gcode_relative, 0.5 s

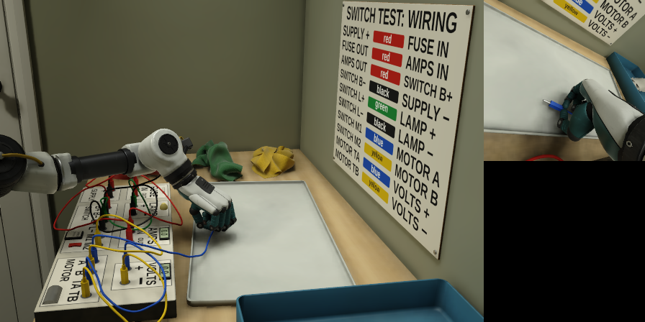R 464 -616 9, 8 3 -100, 35 -94 0, 0, tips 18 36 106, 19 52 107, 6 44 68, -10 40 60, -21 40 55. Base. Camera -321 -1237 503, 78 55 -31, 57 -82 0

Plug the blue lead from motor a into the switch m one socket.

G91 G1 X-0.3 Y-0.1 Z31.5
M100 (thumb) 0.0 2.2 -0.6
M100 (index) 0.9 -3.4 -0.7
M100 (middle) 0.1 1.1 -3.8
M100 (ring) -0.9 1.7 -2.1
M100 (little) -0.7 2.1 -4.0
